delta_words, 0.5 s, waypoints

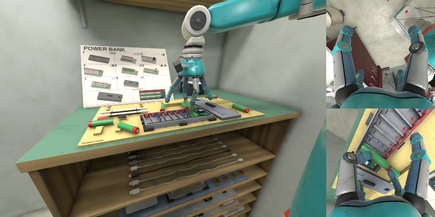R 89 107 378, 0 100 0, -15 0 99, 50, tips 0 -31 123, 76 0 122, 0 32 123, -80 0 120. L -421 -257 -53, 0 100 0, 75 0 66, 126, tips 0 73 123, 73 0 123, 0 -73 123, -73 0 123. Base. Head -41 21. Camera 174, 0 35 94, 100 0 0

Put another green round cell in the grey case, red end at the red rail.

R left 7 down 4 near 22 ccw 9 close 15t500507498i500500500m500489497r497500497 L right 0 tipaway 0 B500500500 E500500
